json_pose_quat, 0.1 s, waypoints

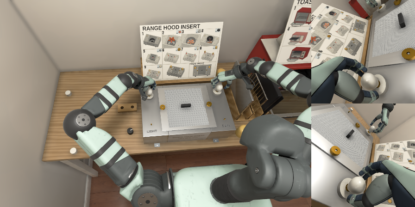R 549 -186 175, 1 0 -100, 25 97 0, 46, tips 13 10 105, 20 68 105, 5 69 105, -8 34 55. L 544 186 177, -2 0 -100, -69 73 1, 46, tips 12 -11 105, 20 -69 105, 5 -69 105, -9 -33 55. Base. Camera 28 199 975, 48 -5 -87, -7 -100 1
{"right": {"position": [0.549, -0.186, 0.175], "rotation": [0.004, 0.126, 0.992, 0.001], "gripper": 0.046, "thumb": [0.013, 0.010, 0.105], "index": [0.020, 0.068, 0.105], "middle": [0.005, 0.069, 0.105], "ring": [-0.008, 0.034, 0.055]}, "left": {"position": [0.544, 0.186, 0.177], "rotation": [0.008, 0.371, -0.929, -0.003], "gripper": 0.046, "thumb": [0.012, -0.011, 0.105], "index": [0.020, -0.069, 0.105], "middle": [0.005, -0.069, 0.105], "ring": [-0.009, -0.033, 0.055]}, "base": [0.000, 0.000, 0.000]}

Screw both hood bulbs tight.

{"right": {"position": [0.547, -0.186, 0.175], "rotation": [0.004, -0.208, 0.978, 0.004], "gripper": 0.047, "thumb": [0.013, 0.009, 0.105]}, "left": {"position": [0.544, 0.186, 0.175], "rotation": [0.003, 0.660, -0.751, -0.004], "thumb": [0.012, -0.010, 0.105], "index": [0.020, -0.069, 0.106], "middle": [0.005, -0.068, 0.105], "ring": [-0.009, -0.034, 0.055]}}
